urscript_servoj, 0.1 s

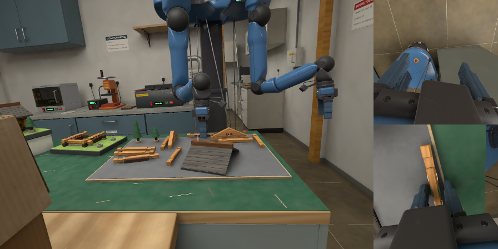R joints -11 -12 119 0 -107 119, 350 -163 22, 0 0 -100, -95 30 0, 32. L joints 35 -5 118 0 -108 27, 352 406 57, 7 5 -100, 88 -47 4, 94. Torso joints 789. Base. Camera 1175 -316 271, -97 9 -23, 11 99 -7
servoj([-0.1931, -0.2111, 2.0703, 0.0001, -1.8621, 2.0697]) # right
rq_move(169) # right
servoj([0.6098, -0.0864, 2.0601, 0.0000, -1.8881, 0.4737]) # left
rq_move(0) # left
set_torso([0.789])
set_base([0.000, 0.000, 0.0000])

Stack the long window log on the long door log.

servoj([-0.1935, -0.2110, 2.0713, 0.0001, -1.8626, 2.0703]) # right
rq_move(207) # right
set_base([0.000, 0.000, -0.0001])
